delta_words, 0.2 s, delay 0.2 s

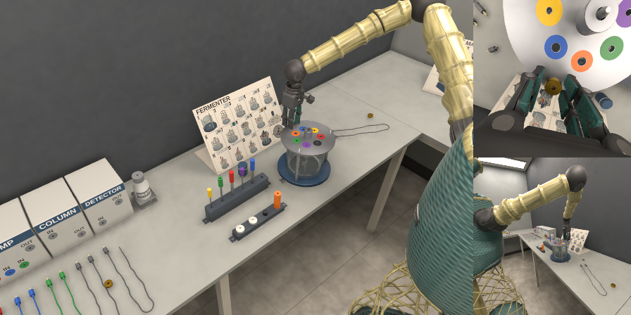R 199 913 1202, 0 100 0, -67 0 -74, 36. Base. Camera 1112, -2 68 73, 100 3 0

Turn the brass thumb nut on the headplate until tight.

R right 0 ccw 49
